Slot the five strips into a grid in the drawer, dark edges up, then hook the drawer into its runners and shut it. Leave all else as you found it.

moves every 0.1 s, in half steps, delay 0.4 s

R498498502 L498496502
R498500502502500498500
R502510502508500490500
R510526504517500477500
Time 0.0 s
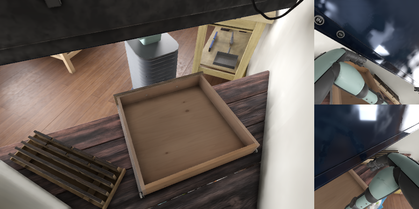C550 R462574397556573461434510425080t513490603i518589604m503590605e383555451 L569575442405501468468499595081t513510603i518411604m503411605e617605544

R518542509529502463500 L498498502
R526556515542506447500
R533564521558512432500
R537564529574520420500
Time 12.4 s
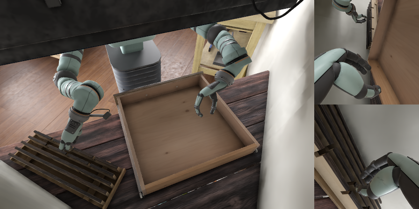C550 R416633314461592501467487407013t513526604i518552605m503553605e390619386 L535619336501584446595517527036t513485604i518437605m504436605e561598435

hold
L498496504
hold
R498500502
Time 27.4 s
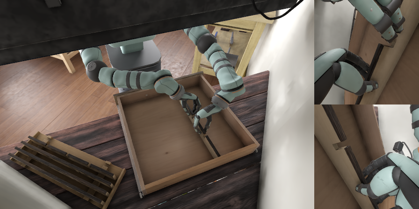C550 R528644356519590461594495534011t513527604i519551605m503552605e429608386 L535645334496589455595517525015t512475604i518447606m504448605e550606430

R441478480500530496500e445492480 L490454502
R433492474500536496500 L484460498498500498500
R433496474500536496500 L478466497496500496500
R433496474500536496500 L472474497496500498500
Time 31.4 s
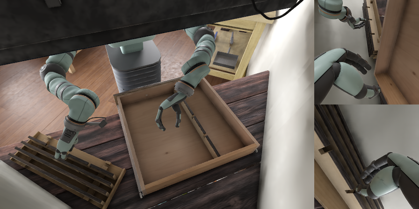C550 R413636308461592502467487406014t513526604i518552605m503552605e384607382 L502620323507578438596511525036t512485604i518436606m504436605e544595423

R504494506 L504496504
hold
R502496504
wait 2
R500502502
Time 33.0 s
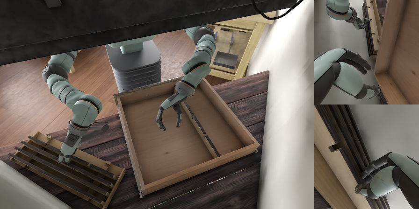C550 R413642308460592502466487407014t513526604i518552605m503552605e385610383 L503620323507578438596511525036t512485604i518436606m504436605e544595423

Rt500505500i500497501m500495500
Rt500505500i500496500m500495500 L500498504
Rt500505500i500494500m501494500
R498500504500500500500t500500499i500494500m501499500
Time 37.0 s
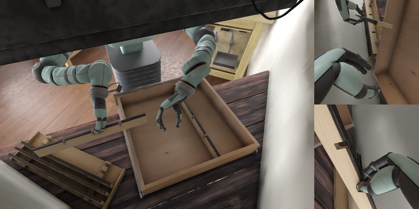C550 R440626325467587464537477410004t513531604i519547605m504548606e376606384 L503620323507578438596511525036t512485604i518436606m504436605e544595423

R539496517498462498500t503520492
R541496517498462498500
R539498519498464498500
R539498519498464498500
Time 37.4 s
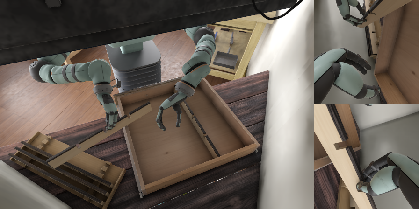C550 R449626329479587454560475424003t513531604i519547605m504548606e373606385 L503620323507578438596511525036t512485604i518436606m504436605e544595423

R539496517498462498500
R539496517498462498500
R539496517498464498500
R541496517498464498500
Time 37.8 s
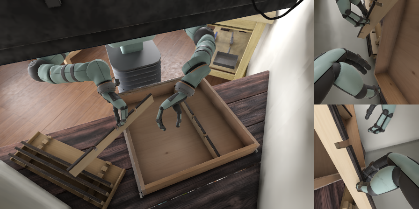C550 R458626332493586449579473445003t514531605i519547605m504547606e372605386 L503620323507578438596511525036t512485604i518436606m504436605e544595423

R541496517498462498500
R541496517498462500500
R541496517498464502500
R541498517500466504500
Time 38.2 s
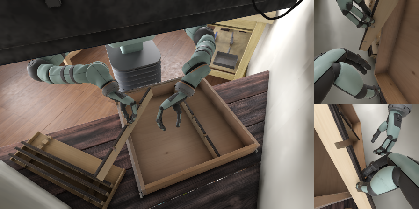C550 R467626335509585448591472469003t514531605i519547605m504547606e372604385 L503620323507578438596511525036t512485604i518436606m504436605e544595423

R541498517498468508500
R541496517498472512500
R541498517498474514500
R541498517496474516500
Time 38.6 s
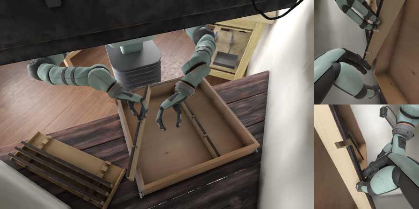C550 R477626339523585452596472497003t514531605i519547605m504547606e375601383 L503620323507578438596511525036t512485604i518436606m504436605e544595423

R539498517496474516500
R532498515498478514500
R526498513498482512500
R518496509498488508500
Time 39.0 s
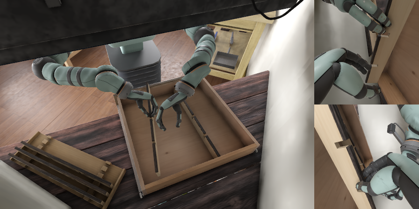C550 R486627342526586457596480518003t514531605i519547605m504547606e384598380 L503620323507578438596511525036t512485604i518436606m504436605e544595423

R512496506498494504500
hold
R500496504500500500500
hold
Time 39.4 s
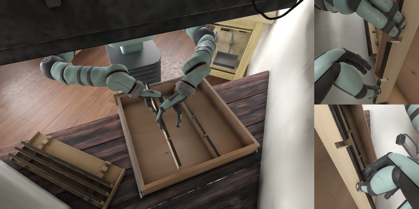C550 R493627345524589460593491535003t514531605i519547605m504547606e394596378 L503620323507578438596511525036t512485604i518436606m504436605e544595423

hold
hold
hold
hold
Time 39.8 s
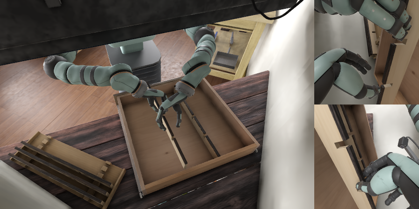C550 R495627345523589460592493538003t514531605i519547605m504547606e396596377 L503620323507578438596511525036t512485604i518436606m504436605e544595424

R498496502
hold
hold
hold
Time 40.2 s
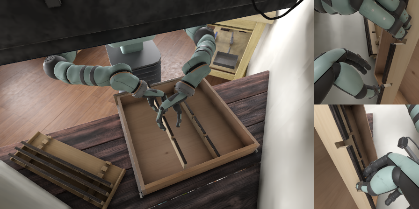C550 R495627345523589460592493538003t514531605i519547605m504547606e396596377 L503620323507578438596511525036t512485604i518436606m504436605e544595424

L500502504502498500500
R500496504498500502500 L500510504504498502500
L500518504508500504500
R502496502498500500500 L500522502510500504500t500497500i500504500m500503500
R502496502498500500500 L498522502508500502500t500494500i500506500m500505500
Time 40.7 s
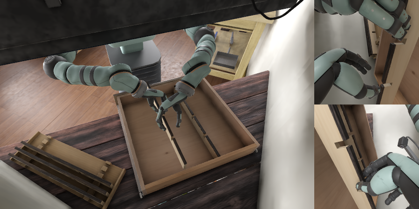C550 R495627345523589460592493538003t514531605i519547605m504547606e396596377 L503620323507578438596511525036t512485604i518436606m504436605e544595424

Rm499491495 L500520504508500502500i500506500
L500514504506498502500t500495500i500507500m500505500
L500506504504498502500t500496500i500506500m500505500
L500502504t500496500i500506500m500505500
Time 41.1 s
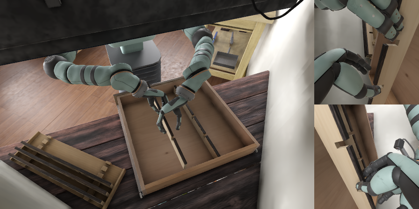C550 R495627345522589459592494538003t514531605i519547605m504547606e396595377 L503625323505582443596512526034t512484604i518438606m504437605e542596423

Rm501493496 L500500504t500496500i500507500m499505500
Lt500496500i500507500m499505500
Lt500496500i500507499m500505500
L500498504t500495500i500508499m500505500
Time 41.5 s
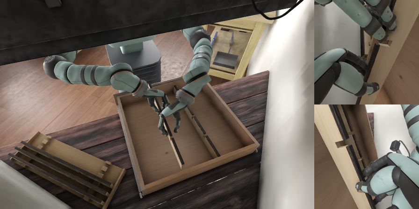C550 R495627345522589459592494538003t515531605i519547605m502546605e397595377 L503628323505585447596512527021t512478605i518446606m504443605e540597422

Lt500495500i500502499m500505500
Lt500499500m500505500
Lm500506500
Lt500497499i499502499m500501499
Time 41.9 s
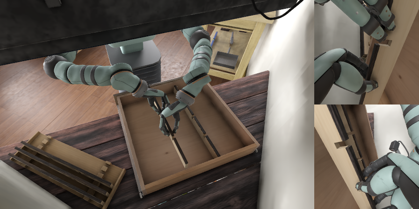C550 R495627345522589459592494538003t514531605i519547605m503547605e397595377 L503629323505585447596512527010t513474605i518453606m503449605e540597422

Lt501489497i499507498m500502498
L500496506500500502500t502481494i499511496m500503497
R500494504496504506500t501521491 L498494506498504506500t502478491i499514494m501506496
R502494506494506512500 L496494504496506510500m501507497
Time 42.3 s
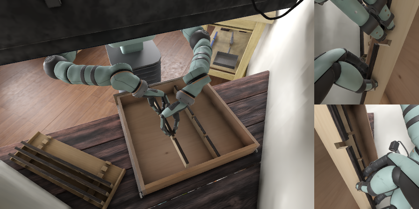C550 R495627345522589459592494538003t514531605i519547605m503547605e397595377 L503629323505585447596512527007t513473605i518453605m503454606e539598422

R502496502498504510500 L498500502500504510500t502480492i499514494
R502500500504502504500 L502506502504500506500
R502502498504500502500 L500506500
R502506498 L500506500
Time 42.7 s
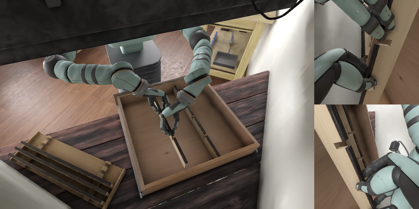C550 R495627345519589457593498536003t514531605i519547605m503547605e397594377 L503629323501584446596515525004t513470604i518454605m503453605e540598422

R500510500498500498500 L500508504498500498500
R498512504494500498500 L500508506496500498500
R498518506494500498500e496510502 L500514508494500498500
R498526506494500498500 L498522510494500498500
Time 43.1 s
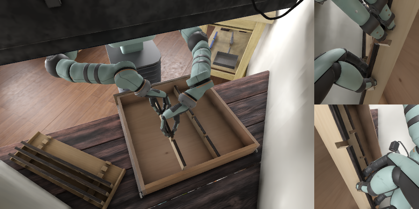C550 R495628344515590459594500535003t514531605i519547605m503547605e399593377 L503631322497585448595518525004t513470604i519454605m504453605e537599421

R498534506 L498530508
R500538504 L500536506
R500536502 L500534504
R500530502 L498530504
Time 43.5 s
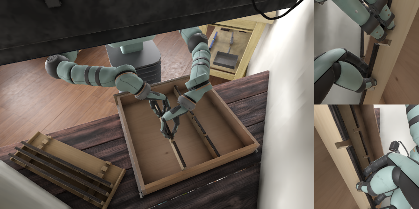C550 R495633345516588456594500535003t514531605i519547605m503547605e399595377 L503634323498584445595518524004t513470604i519454605m504453605e538601422

R498520504t500521491i497487494 L498522506
R498510504 L500510506
R500502502 L500502506
hold
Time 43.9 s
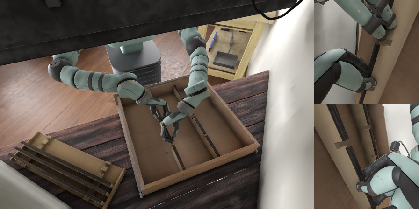C550 R495641345516588455594501535003t514531605i519547605m503547605e398600378 L503642323499583444595518524004t513470604i519454605m504453605e537606423

R500496502i500488495
hold
hold
R500492502498500500500 L500494506498500500500
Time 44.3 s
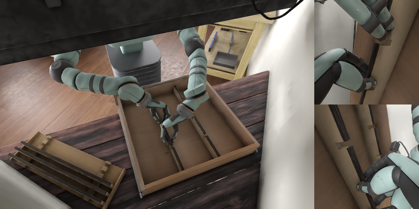C550 R495644345516588455593501536003t513531605i516547605m502547605e398602379 L503645323499583444595518524004t513470604i519454605m504453605e535607423

L502492506
L502494504
R500498502 L500498504
R500500502 L500500506t503481492i498514494m500508496
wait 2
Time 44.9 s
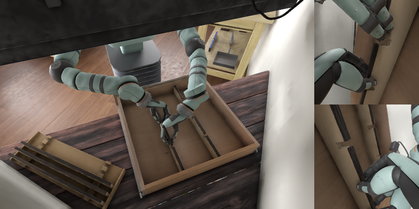C550 R495644345516588455593501536003t513531605i517547605m502547605e398602379 L503645323499583444595518524004t513470604i519454605m504453605e536608423

Rt500516494i500491496m501494497 Lt502485495i497511496m500506497
Rt500505498i500497499m501498499 Lt500495499i498504499m500502499
Rt500499500i500501500m500501500 Lt500501500i500499500m500499500
Rt500499500i500501500 Lt500501500i501499500m500498500
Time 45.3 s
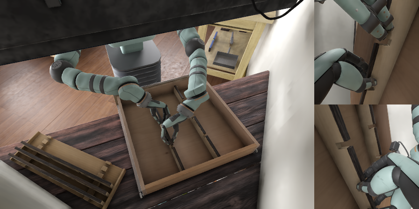C550 R495644345516588455593501536004t513531605i517547605m503547605e398602379 L503645323499583444595518524004t513470604i519454606m503453605e536608423

Rt500498500i500502500m499502500 Lt500502500i501498500m500498500
Rt500498500i500502500m500502500 Lt500502500i500498500m500498500
Rt500497500i499503500m500504500 Lt500504500i500497500m500497500
Rm500503500 Lt500503500
Ri500501500m500502500 Lt500501500i499496500m500498500
Ri501501500m501500500 Lt500499500
R500496502m501500500 L498494504t501500500i498497500m500498500
R500486502 L498484504t500506500i499493500m500493500
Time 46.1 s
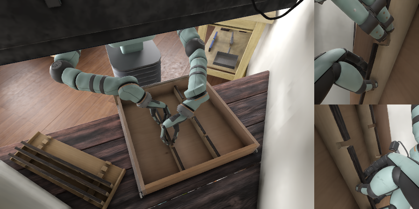C550 R495644345516588455593501536011t513527605i517551605m502551605e398602379 L503646323499583444595518524012t513474605i520450606m503449606e536608423

R498472502 L500472506t500511500i499489500m500489500
R494450500500502498500 L500462506
R488436498502506496500 L500454504t500506500
R474452491506518490500 L500450506500498502500
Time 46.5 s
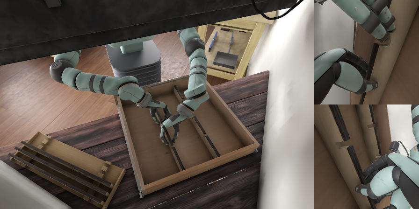C550 R495644345516588455593501536013t513526605i517552605m503552605e398602379 L503645323499583444595518524015t513475605i519447606m503447606e536608423

R459478483508526484500 L502452508500496502500
R453492481507530482500 L506462510502492506500e518482503
R451496481507530482500 L510470514504486512500e526488507
R451498481509530482500 L519476519506480516500e534500515
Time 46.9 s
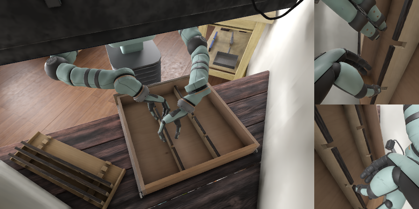C550 R493634344517588455595498532014t513526605i517553605m503552605e396597378 L503637323499583444595518524035t513485605i518436606m503437606e538605423

R453498481509530482500 L525486523507476520500e541508521
R453496481507530482500 L525488525507474522500
R453496481507530482500 L525488525509472522500
R453496481507532482500 L525488525509472522500
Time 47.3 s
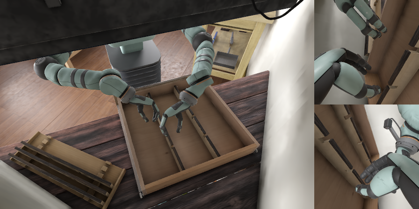C550 R483632339519588456598483509014t513526605i517553605m503552605e385598380 L505630325498584446591523533036t513485605i518436606m503437606e544601425

R453498481507532482500 L525490525509472522500
R453498481507530482500 L527490525509472522500
R453498481507530482500 L527488525509472524500
R453498479507532482500 L525490527509472524500
